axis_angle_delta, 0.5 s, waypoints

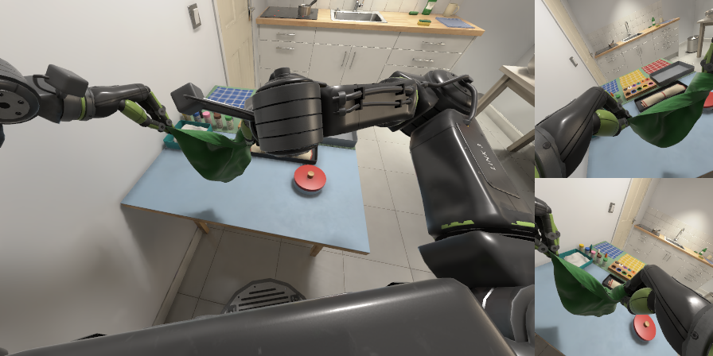R 405 -7 319, 27 25 -93, 96 -17 23, 0, tips 9 47 122, 22 49 125, 1 52 127, -13 47 122, -28 49 110. L 469 172 323, 11 -37 -92, -91 33 -24, 0, tips 13 -45 124, 22 -49 125, 5 -51 127, -12 -47 122, -28 -49 109. Base. Camera 97 -9 578, 60 -9 -79, -14 -99 0

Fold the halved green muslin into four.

right position: 0.4 -0.1 -0.5; rotation: 0.98 -0.11 0.15 3.4; thumb: 1.1 3.3 -2.0; index: -0.3 -2.3 -1.2; middle: 0.5 -1.5 -0.9
left position: 0.3 -0.1 0.6; rotation: 0.59 -0.81 0.01 0.8; thumb: 0.7 -3.5 -2.1; index: -0.4 2.2 -1.1; middle: -0.1 1.4 -0.8; ring: 0.0 -0.1 0.0; little: 0.0 0.0 0.0
base: 0.0 0.0 0.0
